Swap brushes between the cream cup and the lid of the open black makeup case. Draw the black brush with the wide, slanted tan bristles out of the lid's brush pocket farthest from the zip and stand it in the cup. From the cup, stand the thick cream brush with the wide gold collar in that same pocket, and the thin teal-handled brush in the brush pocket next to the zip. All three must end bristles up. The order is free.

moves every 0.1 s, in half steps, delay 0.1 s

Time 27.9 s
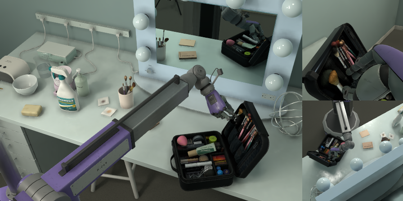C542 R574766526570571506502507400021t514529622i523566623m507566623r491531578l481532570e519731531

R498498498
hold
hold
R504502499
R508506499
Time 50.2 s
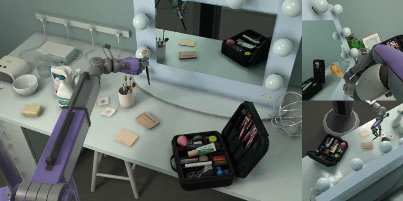C542 R477736588557541571582475449006t515536622i524557622m506557623r492529564l483531557e424727539

R404498555501476504500
R406500554501476504500
R407502552503476504500
R413506549503476504500
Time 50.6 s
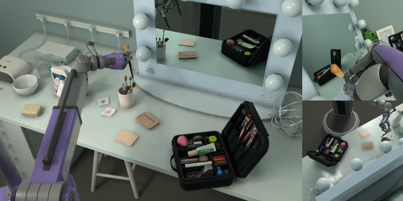C542 R456737600543541580590477463006t515536622i524557622m506557623r492529564l483531557e411726543

R429518538503480504500
R450534529500486502500
R474550514500492502500
R490560504
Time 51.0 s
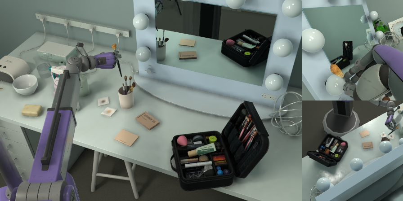C542 R443742608533541585594479474006t515536622i524557622m506557623r492529564l483531557e402730546

R498550498
R500534498
R502516498
R502504498
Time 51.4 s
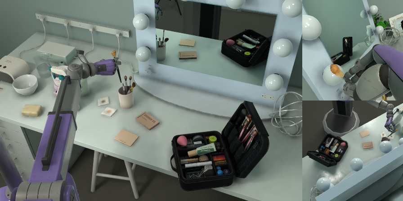C542 R442752609532541585595480475006t515536622i524557622m506557623r492529564l483531557e401738546

hold
Rt503511495i499495498m500494497
hold
hold
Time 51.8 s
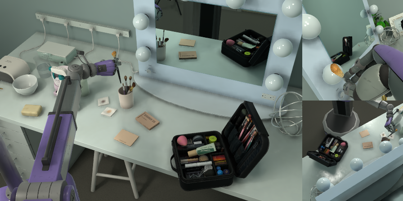C542 R442752609532541585595480475006t516536621i524557622m506557623r492529564l483531557e401739546

R502498498
R504498499
hold
hold
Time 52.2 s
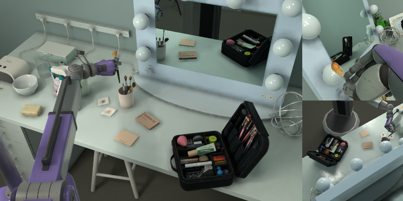C542 R442752609532541585595480475006t516536621i524557622m507557622r492529564l483531557e401739546

Rt501510497i498493499m499495498
hold
R500502498
R499510496499500496500
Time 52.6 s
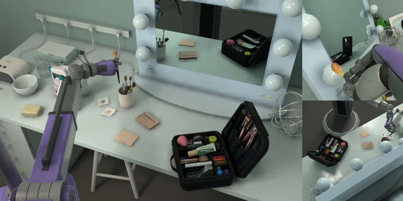C542 R442752609532541585595480475006t516536621i523557622m506556622r492529564l483531557e401739546

R501522494497500494500
R501536494495500493500
R501546494497502492500
R501556492497504494500
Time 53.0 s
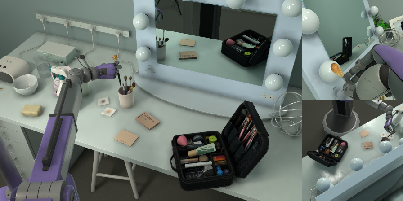C542 R442758608534542584594475475006t516535622i523557622m506556622r492529564l483531557e401743546

R501560492499504496500
R500562490500506498500
R500560488502508498500t501512496i500495499m500496498
R500558488502510498500
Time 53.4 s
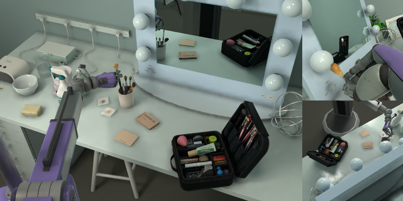C542 R443771606538541583592472472006t516535622i523557622m506556622r492529564l483531557e400755546

R500554488502510498500
R500548490500510498500
R500540490500508498500
R501532492500506498500
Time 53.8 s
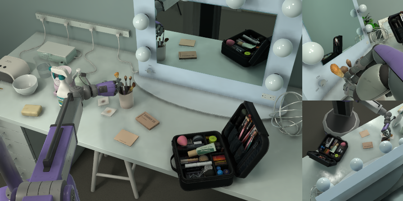C542 R443782604544540580589471465006t515536621i524556622m506557622r492529564l483531557e398766547

R501522494500504500500
R501514496500504500500
Rt501506498i499497499m500497499
Rt501500500i500501500m500499500r500501500
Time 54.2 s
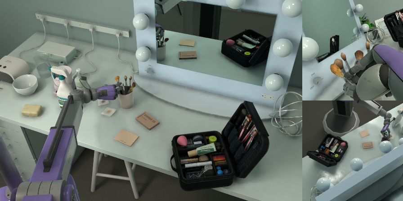C542 R443787603547539579588470462006t515536621i524556622m506557622r492529564l483531557e397772548

Rt500499500m500501500r500501500
R500500498r500499500
Rt500500499i500501500m500501499r500499500
Rt500499500m500502500
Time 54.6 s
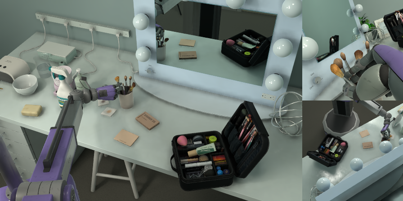C542 R443787603547539579588470462009t515534622i524558622m506558623r493529565l483531557e397772548

Rt500495500i500505501m500505500
Ri500507501m500506500r499501505l499501504
Rt500497500l500500505
Rt500500501m500502500l500501509
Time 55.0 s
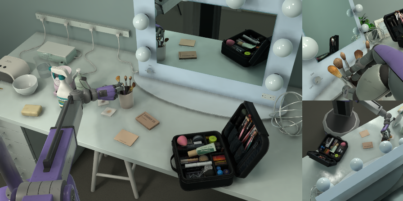C542 R443787603547539579588470462019t515530622i524564623m506564622r492529568l482531559e396772548

Rr500501504l500500506
Rt500501500
Rr500501503l500501502
Rr499501503l500501502
Rr499501503l500501502
R499496494t500499500m500501501r500501503l500501502
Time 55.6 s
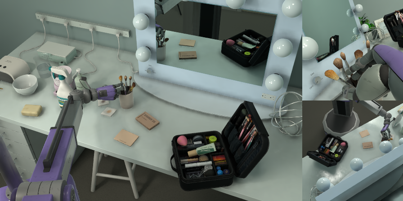C542 R443787603547539579588470462019t515530622i524565623m506565622r491531575l482532567e396772548

R494492487l500501502
R488484476m500501500l501500503
R479476461
R473466450502498502500t500498500i500503500m500502500l500500501
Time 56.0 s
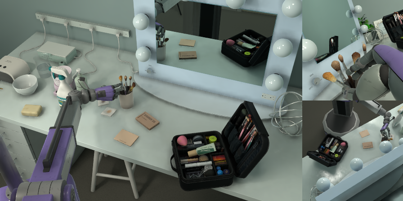C542 R441785600547539579588470462021t515529622i524565623m506566623r492532578l482533570e395771545

R470458440500496502500t500497500i500504500m500503500l500500501
R478460441499492506500t500497500
R491468445498486512500
R506478452493480517500
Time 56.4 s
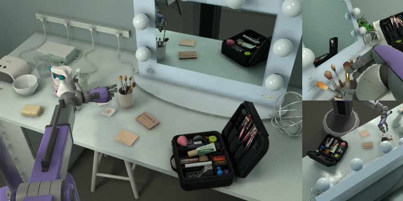C542 R435778588542541581590473467027t515527622i524569623m506569623r492532578l482532570e392763532

R517484457487476520500
R524490462483474521500
R529492467481476521500
R535492470479476520500
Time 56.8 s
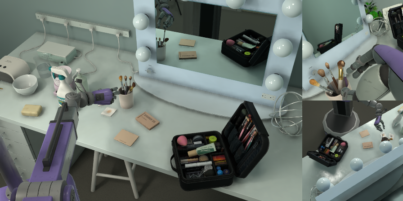C542 R438775580521554582598484485028t515526622i524569623m506569623r492532578l482532570e400753517

R542494473477476518500
R549496476478474516500
R556500481487472516500
R558504484497470517500
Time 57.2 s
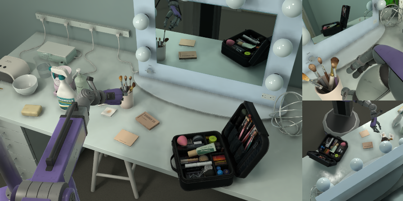C542 R446775575500567574600496504028t515526622i524569623m506569623r492532578l482532570e414744510

R560506492507472515500
R555510499517474515500
R547512504525476516500
R542514507527480518500
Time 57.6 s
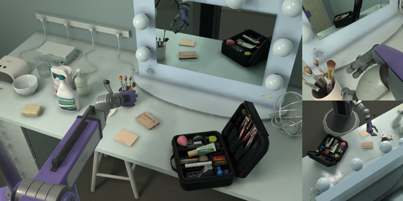C542 R457777574477560576597507524028t515526622i524569623m506569623r492532578l482532570e433744503

R536512508525484518500
R530514511525484518500
R524514512523486516500
R522514512523486516500
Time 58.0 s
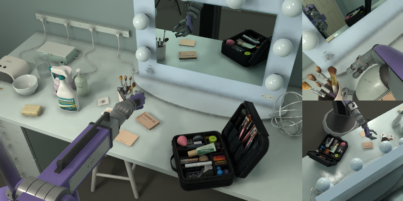C542 R463779577460541582592513538028t515526622i524569623m506569623r492532578l482532570e446752501

R521514517523484518500
R524516520524482522500
R523518527524480522500
R521518529524478522500
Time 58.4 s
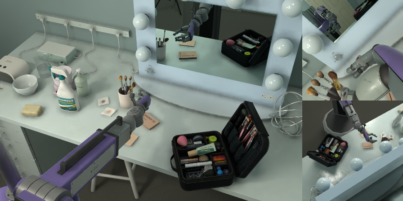C542 R467782581447521582584518550028t515526622i524569623m506569623r492532578l482532570e457762503

R514520532519480519500
R506520534515482516500
R495518531508488511500
R490512524505494505500
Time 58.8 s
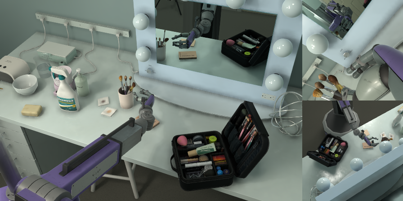C542 R469786588434504575574521564028t515526622i524569623m506569623r492532578l482532570e468773510

R490506512
hold
hold
R494498503
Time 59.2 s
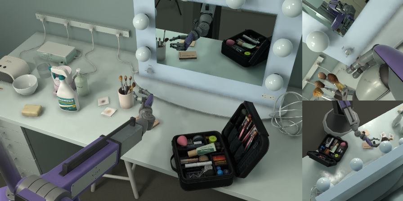C542 R468787590433502574573521565028t515526622i524569623m506569623r492532578l482532570e469776514

R487496508
R480496515
R477498520
R476498524
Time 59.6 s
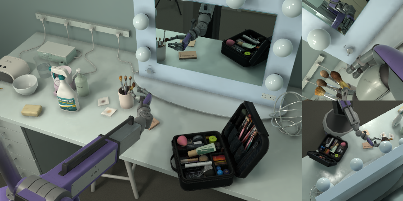C542 R465787593433502574573521565028t515526622i524569623m506569623r492532578l482532570e467776515

R479498522
R484498515
R489498508
hold
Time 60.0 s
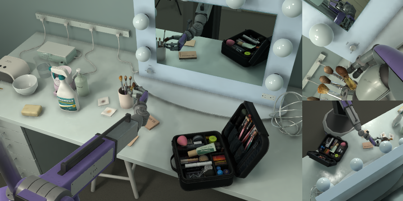C542 R461788597433502574573521565028t515526622i524569623m506569623r492532578l482532570e463776520

hold
Rt500503500i500496500m500498500
Rt500506500i500493500m500495500
Ri500492499m500495500
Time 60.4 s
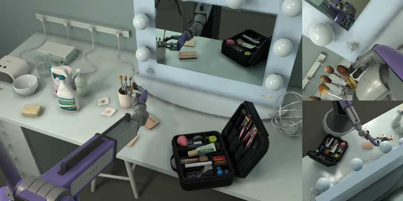C542 R461787598433502574573521565024t515528622i524567623m506568623r492532578l482532570e463776520

Rt500505500i500493499m500495500
Rt500504500m500495500
Rt500504500m500495500
Rt500504500i500496499m500495500
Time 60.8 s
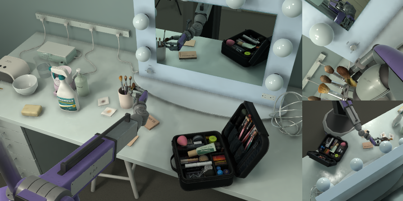C542 R461787598433502574573521565011t515534622i524559622m506561623r492532578l482532570e463776520

Rt500504500i500495499m500497500
Rt500499500m500500499
Rt500504499i499500500m500497499
Rt501509497i499499500m500495498r500499498l501500499
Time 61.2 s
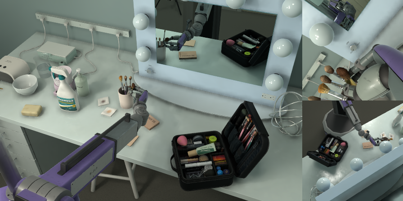C542 R461787598433502574573521565008t515534623i524556621m506559623r492532578l482532570e463776520

Rt501514495i499497499m500493498r500499496l501499496
Rt501514495i499495499m499493497l502499496
Ri499494498m499492497r500499496l502499496
Rr500499496l502499496
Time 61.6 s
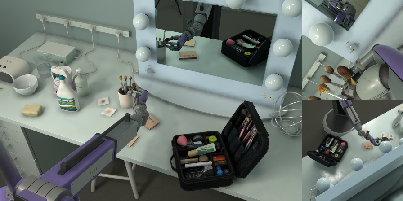C542 R461788598433502574573521565006t515537622i524557622m506558623r492531575l483531566e463776520

Rr500499496l501499496
Rr500499496l501499496
R500496498r500499496l500500497
R502492498t501512496i499495499r500499496l500500498
R506486497t501511496i499496499m500493497r500499496l500500498
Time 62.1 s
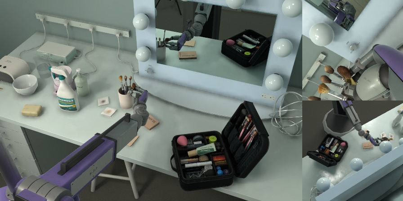C542 R461787598433502574573521565005t515536622i524556621m506558623r492529570l484530561e463776520

R513472492r500499496l500501498
R518458489r500500496
R526442486l500501499
R532432485
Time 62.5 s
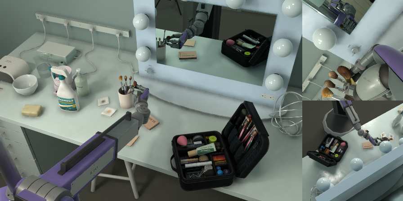C542 R463782596433502574573521565005t515536622i524556622m507558623r492528566l483531558e465772519

R537422482t500510496r500500497
R537422480
R541426477500504500500
R542432475498508498500
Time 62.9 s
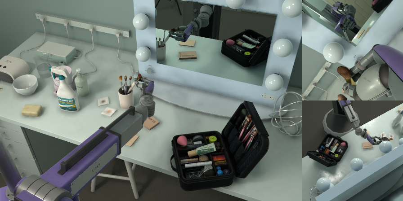C542 R470768593433502574573521565006t515536622i523556621m507558623r492528564l483531557e471759516

R548444470494516499500
R553458465490526500500
R554468460486532498500
R554472459483534497500
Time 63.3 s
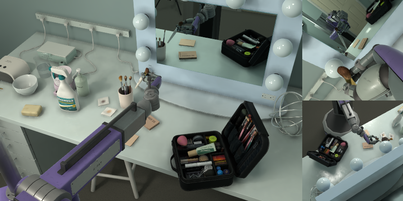C542 R481757588442507581580524555006t515536622i523556621m507558623r492528564l483531557e474747510

R552474461481534497500
R552476461481534497500
R553476463481532497500
R553476463479534497500
